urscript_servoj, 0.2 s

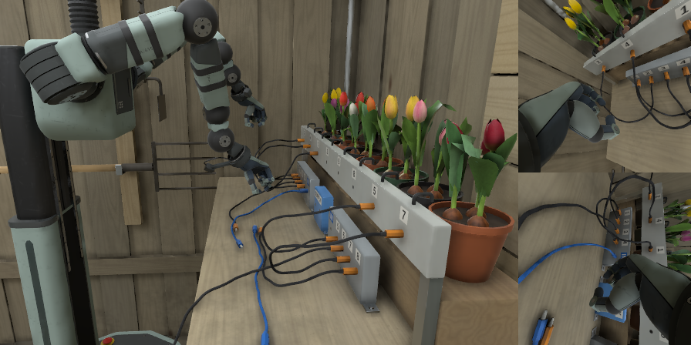R joints 117 -10 30 109 21 36 -42, 495 -7 882, 36 -28 -89, 62 78 1, 12, tips 14 23 90, 14 57 92, 6 37 62, -9 34 56. L joints 136 30 42 121 71 9 29, 484 263 1030, 0 0 -100, -77 -64 0, 12, tips 14 -22 90, 14 -57 91, 6 -37 63, -8 -34 55. Torso joints 775. Base. Camera 429 -961 1198, 5 96 -26, 100 -6 -1
servoj([2.0373, -0.1751, 0.5253, 1.9034, 0.3735, 0.6343, -0.7312]) # right
rq_move(218) # right
set_thumb([0.014, 0.023, 0.090]) # right
set_index([0.014, 0.057, 0.092]) # right
set_middle([0.006, 0.037, 0.062]) # right
set_ring([-0.009, 0.034, 0.056]) # right
servoj([2.3759, 0.5287, 0.7289, 2.1082, 1.2432, 0.1621, 0.5063]) # left
rq_move(217) # left
set_thumb([0.014, -0.022, 0.090]) # left
set_index([0.014, -0.057, 0.091]) # left
set_middle([0.006, -0.037, 0.063]) # left
set_ring([-0.008, -0.034, 0.055]) # left
set_torso([0.775])
set_base([0.000, 0.000, 0.0000])

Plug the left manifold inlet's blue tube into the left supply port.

servoj([2.0166, -0.1815, 0.5422, 2.0038, 0.6208, 0.7369, -0.4546]) # right
rq_move(217) # right
set_thumb([0.014, 0.022, 0.090]) # right
rq_move(216) # left
set_index([0.014, -0.058, 0.091]) # left
